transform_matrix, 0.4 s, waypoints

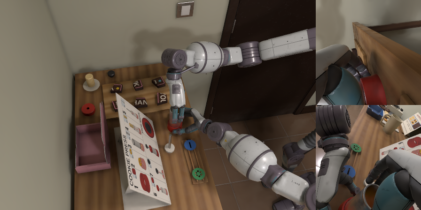R 798 -181 993, -1 -2 -100, 19 98 -2, 67, tips 21 14 153, 30 102 155, 6 101 154. L 798 -184 888, 84 -22 -50, 25 97 0, 63, tips 23 -16 153, 30 -99 155, 5 -99 155. Base. Camera 1018 531 2022, -11 -59 -80, -98 18 0
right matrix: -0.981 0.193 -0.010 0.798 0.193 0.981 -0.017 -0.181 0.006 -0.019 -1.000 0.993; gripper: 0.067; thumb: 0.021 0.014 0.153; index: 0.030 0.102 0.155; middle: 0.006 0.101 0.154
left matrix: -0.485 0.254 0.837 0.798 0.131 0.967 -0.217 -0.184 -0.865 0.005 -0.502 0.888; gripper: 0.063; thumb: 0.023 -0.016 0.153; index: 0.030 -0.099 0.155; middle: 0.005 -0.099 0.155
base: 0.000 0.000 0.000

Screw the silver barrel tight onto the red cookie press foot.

right matrix: -0.940 -0.342 -0.003 0.796 -0.342 0.940 -0.020 -0.181 0.010 -0.017 -1.000 0.994; gripper: 0.058; thumb: 0.021 0.018 0.153; index: 0.030 0.096 0.155; middle: 0.006 0.095 0.154
left matrix: -0.483 0.254 0.838 0.798 0.130 0.967 -0.218 -0.184 -0.866 0.003 -0.501 0.887; gripper: 0.048; thumb: 0.025 -0.043 0.149; index: 0.030 -0.082 0.153; middle: 0.006 -0.087 0.152
